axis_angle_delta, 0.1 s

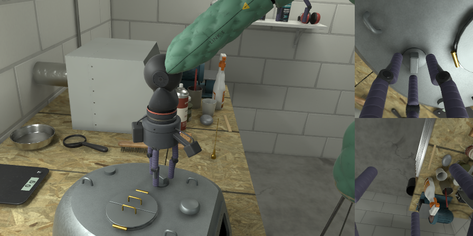R 495 7 468, 0 0 -100, 0 100 0, 102. L 369 660 167, 0 0 -100, -54 84 0, 40. Camera -78 1029 587, 66 -61 -42, -66 -75 6

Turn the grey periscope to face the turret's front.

right rotation: 0.53 -0.82 -0.21 0.1; gripper: 10.2
left position: 0.0 0.0 -0.1; rotation: 0.91 -0.20 0.38 0.1; gripper: 0.0
